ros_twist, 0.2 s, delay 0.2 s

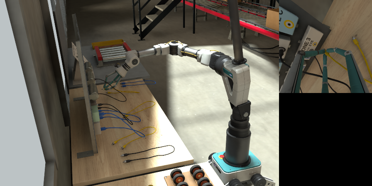R 842 -459 94, 78 2 -63, -63 -1 -78, 8, tips 0 -8 197, 11 4 199, -11 4 199. Base. Camera 1005 1561 986, -18 -88 -43, -97 23 -7

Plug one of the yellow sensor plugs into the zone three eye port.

twist: {linear: {x: 0.076, y: 0.004, z: -0.007}, angular: {x: -0.02, y: -0.01, z: -0.03}}
gripper: {position: 0.000}
thumb: {thumb_x: 0.000, thumb_y: 0.000, thumb_z: 0.000}
index: {index_x: 0.000, index_y: 0.000, index_z: 0.000}
middle: {middle_x: 0.000, middle_y: 0.000, middle_z: 0.000}
cmd_vel: {linear: {x: 0.000, y: 0.000}, angular: {z: 0.00}}
